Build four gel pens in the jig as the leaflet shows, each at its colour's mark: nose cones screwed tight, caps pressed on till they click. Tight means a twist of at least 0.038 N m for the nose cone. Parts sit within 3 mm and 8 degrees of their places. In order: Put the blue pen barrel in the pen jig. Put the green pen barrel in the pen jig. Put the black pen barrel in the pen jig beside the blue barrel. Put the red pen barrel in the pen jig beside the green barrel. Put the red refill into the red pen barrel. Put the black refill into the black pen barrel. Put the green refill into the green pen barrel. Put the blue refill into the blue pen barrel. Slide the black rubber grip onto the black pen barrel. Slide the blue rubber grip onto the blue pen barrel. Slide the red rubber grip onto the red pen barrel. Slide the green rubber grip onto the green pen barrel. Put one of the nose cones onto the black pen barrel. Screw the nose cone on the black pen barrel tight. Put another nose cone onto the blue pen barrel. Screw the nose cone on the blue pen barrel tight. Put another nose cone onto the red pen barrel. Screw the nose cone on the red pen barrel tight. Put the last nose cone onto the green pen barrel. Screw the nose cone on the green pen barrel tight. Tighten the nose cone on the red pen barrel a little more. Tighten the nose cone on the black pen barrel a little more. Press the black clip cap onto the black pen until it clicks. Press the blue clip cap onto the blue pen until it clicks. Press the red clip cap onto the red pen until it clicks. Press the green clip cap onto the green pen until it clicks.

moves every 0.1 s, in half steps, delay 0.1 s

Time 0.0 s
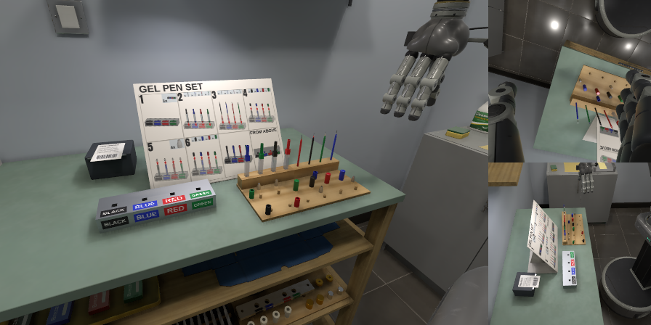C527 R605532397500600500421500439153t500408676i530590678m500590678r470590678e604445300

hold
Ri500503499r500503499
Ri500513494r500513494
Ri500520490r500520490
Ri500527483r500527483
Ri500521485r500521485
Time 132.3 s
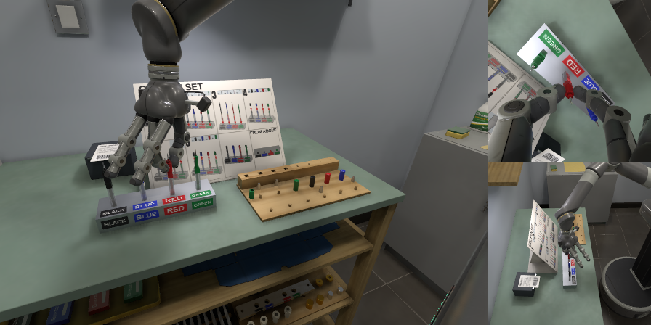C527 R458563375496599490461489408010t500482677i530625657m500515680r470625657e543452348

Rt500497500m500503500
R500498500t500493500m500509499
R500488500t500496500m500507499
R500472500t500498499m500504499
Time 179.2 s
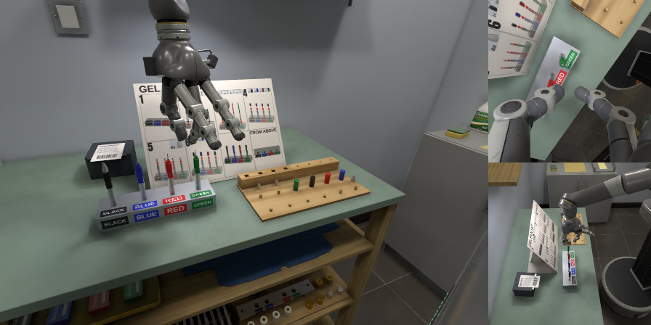C527 R473546375506600495576492436015t500480675i530625657m500518678r470625657e482431292

R601518528502456501500
R600518526502456501500
R600520526500456500500
R601522528500454500500
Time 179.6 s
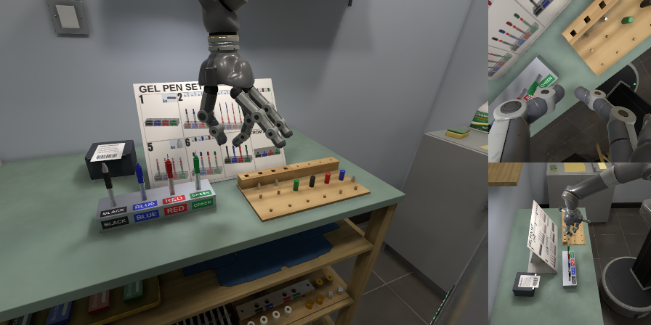C527 R495551381506600498594494465015t500480675i530625657m500518678r470625657e492426301

R603524529502454501500
R601524528502454501500
R600524526500456500500
R599524527500456500500
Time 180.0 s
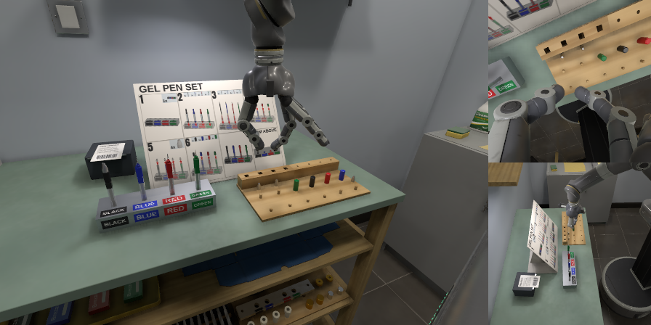C527 R518556387505600500600495501015t500480675i530625657m500518678r470625657e504424312

R599526527501458503500
R602526527501460503500
R602528527500464500500
R599528527500466500500
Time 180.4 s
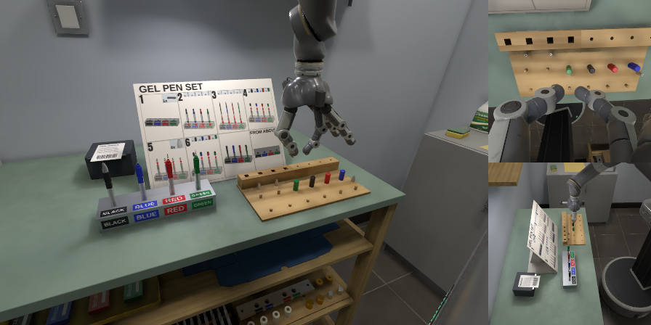C527 R540562394504600501594496534015t500480675i530625657m500518678r470625657e519425324

R597530526502468501500
R599532527502472501500
R597532526500476500500
R593534526500482500500
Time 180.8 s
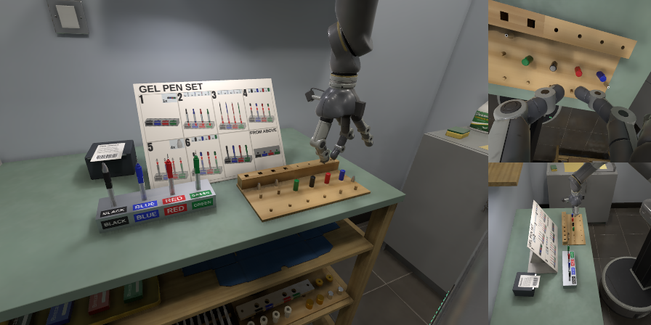C527 R559568399503600502584496554015t500480675i530625657m500518678r470625657e535430334

R585534524
R568530517
R544522511
R520514504
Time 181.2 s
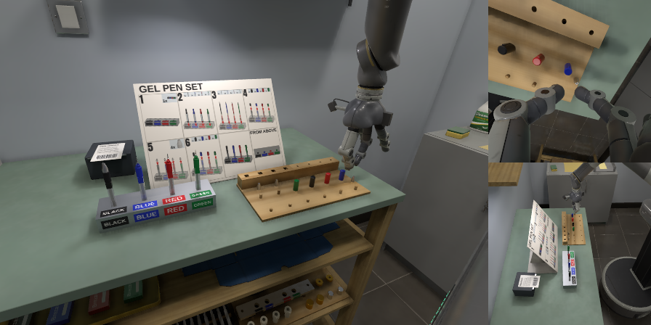C527 R580576405503600501578497563015t500480675i530625657m500518678r470625657e547438341

R505506503
hold
hold
hold
R500506500
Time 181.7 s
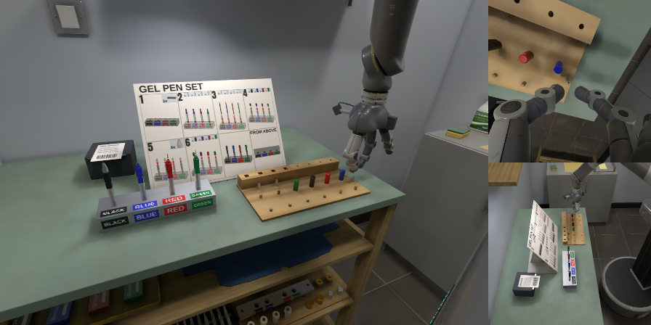C527 R583578406503600502578496562015t500480675i530625657m500518678r470625657e549440342

R500514500
R502522501
R502526501
R500528500
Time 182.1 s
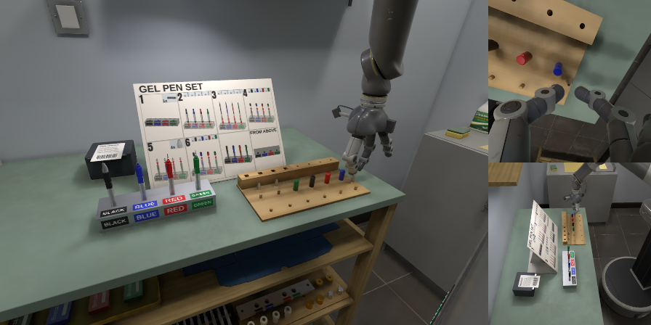C527 R583581406503600502578496562015t500480675i530625657m500518678r470625657e550442343

R500524500
R500518500
R500512500
R500506500
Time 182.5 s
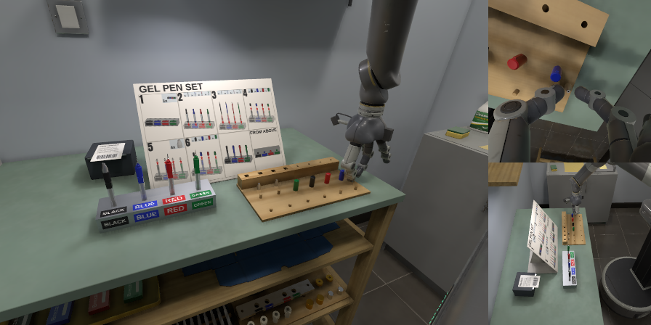C527 R583587406503600502578496562015t500480675i530625657m500518678r470625657e550445345

hold
hold
Rt500505501m500488498
hold
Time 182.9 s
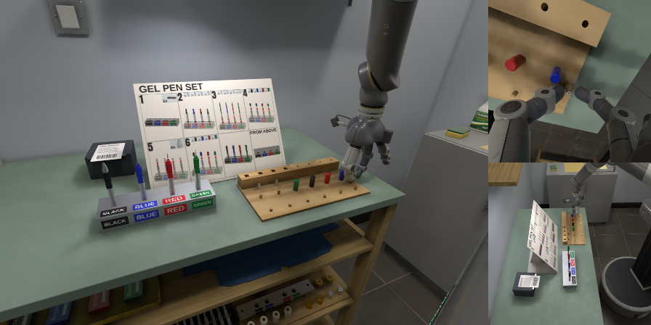C527 R583587406503600502578496562015t500480675i530625657m500518678r470625657e550446345

Rm500491498
Rt500504500m500495498
Rt500505499m500492496
Rt500507498m500489495
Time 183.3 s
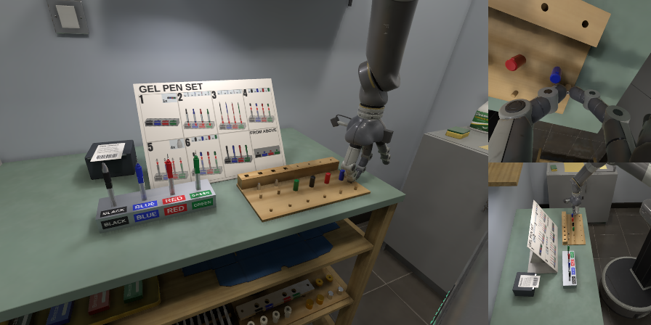C527 R583587406503600502578496562003t500483677i530625657m500509677r470625657e550445345

Rt500508497m500487493
Rt500509496m500485492
Rt500510495m500484492
hold
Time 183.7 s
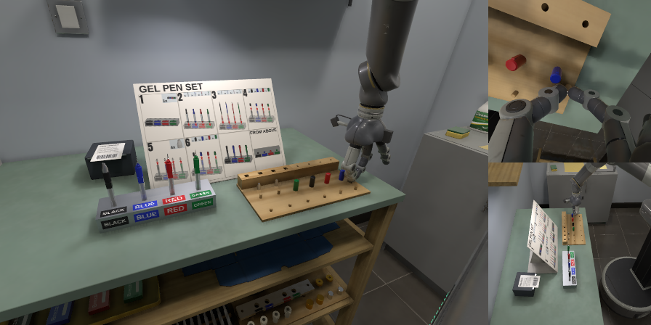C527 R583587406503600502578496562001t500484677i530625657m500508676r470625657e550445345

hold
hold
R500488500
R496472498500498500500
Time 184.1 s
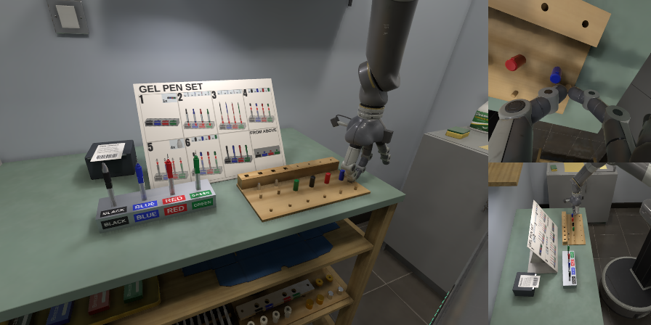C527 R583587406503600502578496562000t500484676i530625657m500508676r470625657e550446345

R484452496500496500500
R470440492500490500500
R446438486499470502500
R425442479497448501500
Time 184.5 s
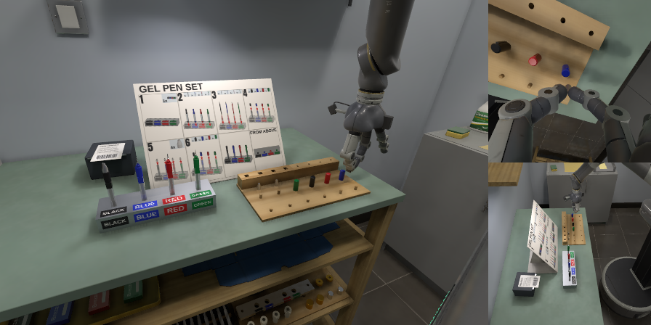C527 R579576405503600503573496568000t500484676i530625657m500508676r470625657e548438341

R415450476498434499500
R414458478497428501500
R419466478497426501500
R425472479497424501500
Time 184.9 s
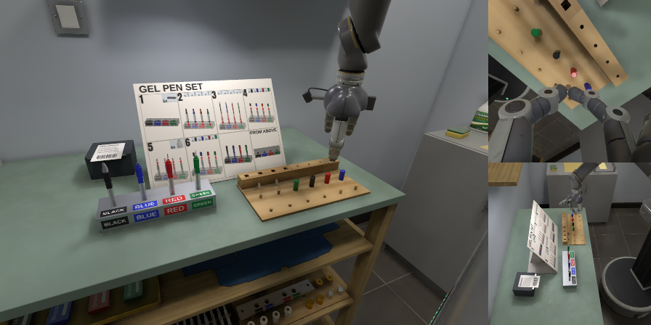C527 R560565400501600503531497595000t500484676i530625657m500508676r470625657e544426332

R426476482497426501500
R428478481497426501500
R430480482497426501500
R433482481498426499500
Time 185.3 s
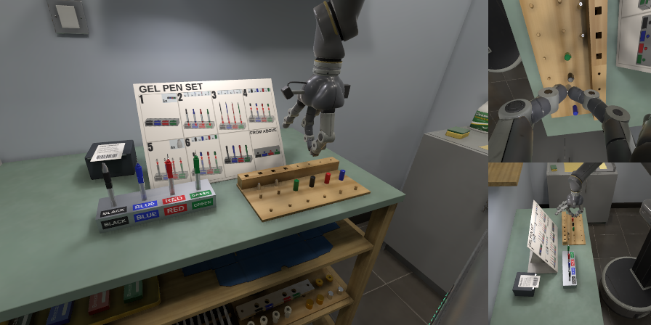C527 R544560395500600502473498596000t500484676i530625657m500508676r470625657e543420327

R434482484498428499500
R434482482498428499500
R436484483498426499500
R438486484498426499500
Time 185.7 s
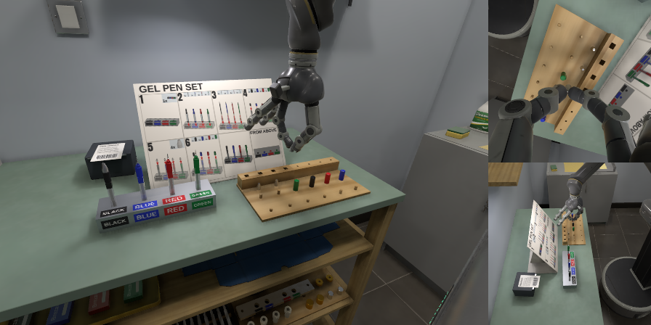C527 R529556391500600501425499566000t500484676i530625657m500508676r470625657e542417323

R436486483498428499500
R436486483498428499500
R436488483498426499500
R436488483498426499500
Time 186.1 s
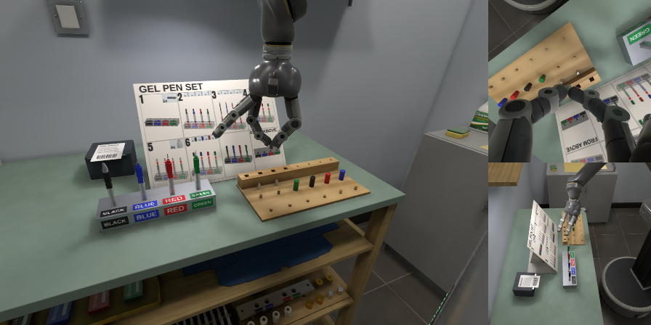C527 R515553388501600500401501514000t500484676i530625657m500508676r470625657e541415321

R435488485500426500500
R434488484500428500500
R433488481500428500500
R431490480500426500500
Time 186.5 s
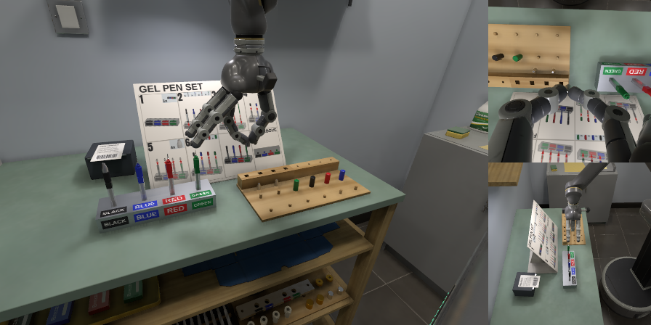C527 R500550384501600500409501458000t500484676i530625657m500508676r470625657e539415321

R431490480501428498500
R428490481501428498500
R422492480500428500500
R419492478502428501500
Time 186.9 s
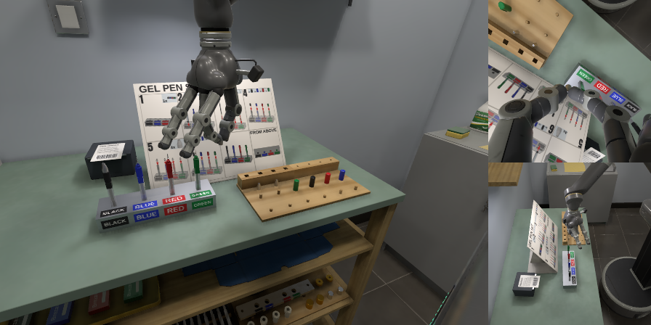C527 R484548379502600502447502415000t500484676i530625657m500508676r470625657e536416322

R412492477502426501500
R407492474502428501500
R403496474502434501500
R403500474500444500500
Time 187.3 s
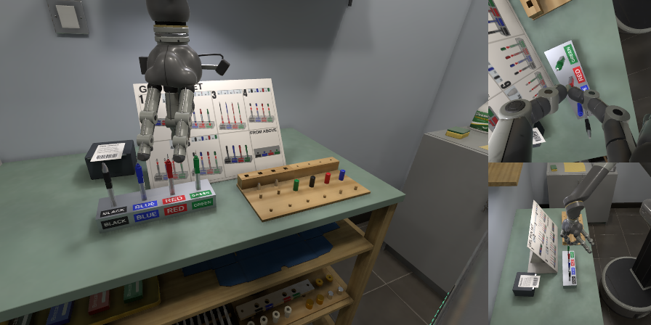C527 R465546374500600503500503400000t500484676i530625657m500508676r470625657e530420323

R406504476500466500500
R419510478502488501500
R444516485
R471518491
